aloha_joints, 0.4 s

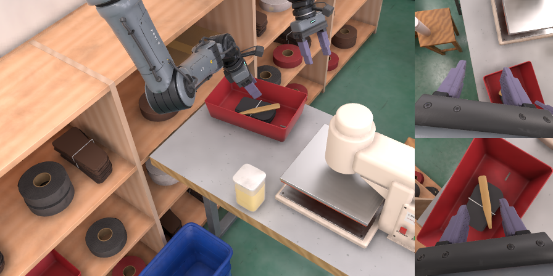R joints 20 7 -102 82 16 -62 -123, 219 131 139, 38 24 -89, 52 -85 0, 53. L joints 53 60 -105 110 -14 -29 -105, 400 210 241, 39 -31 -87, -62 -79 0, 60. Torso joints 706. Base. Camera 567 -936 1151, -30 60 -74, 93 35 -10
[0.922, 1.041, -1.829, 1.923, -0.244, -0.500, -1.836, 0.64, 0.342, 0.117, -1.776, 1.439, 0.280, -1.083, -2.140, 0.56, 0.706, 0.000, 0.000, 0.000]

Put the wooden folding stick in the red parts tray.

[0.922, 1.041, -1.829, 1.923, -0.244, -0.501, -1.836, 0.64, 0.437, 0.157, -1.895, 1.639, 0.428, -1.205, -2.168, 0.64, 0.706, 0.000, 0.000, 0.000]
